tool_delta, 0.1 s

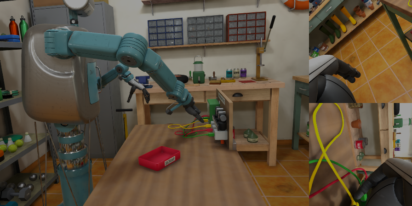R 202 317 1124, 64 77 -6, 9 0 100, 6, tips 15 32 124, 16 63 126, 7 43 69. L -117 284 1498, -11 99 -1, -99 -11 -4, 96, tips 15 12 123, 21 -106 124, 4 -106 125. Base. Camera 371, -1 20 98, 100 6 0

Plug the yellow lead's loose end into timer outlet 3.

R500500500500499500501t500500500i501500500m500500502 B500500500
